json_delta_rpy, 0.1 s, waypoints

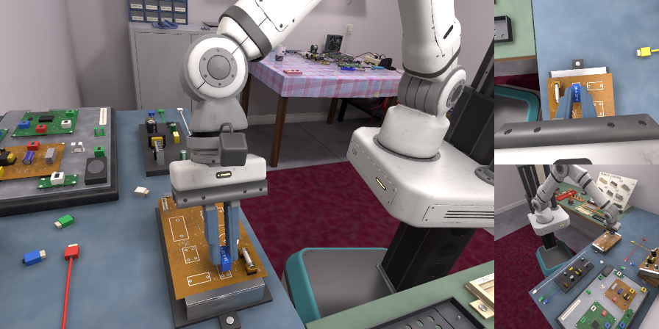R 548 384 65, -10 35 -93, 96 27 0, 12. Camera 566 654 358, -12 -85 -51, -99 8 9

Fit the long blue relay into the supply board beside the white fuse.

{"arm": {"position": {"x": -0.4, "y": 0.2, "z": -7.7}, "grip": 0.00}}
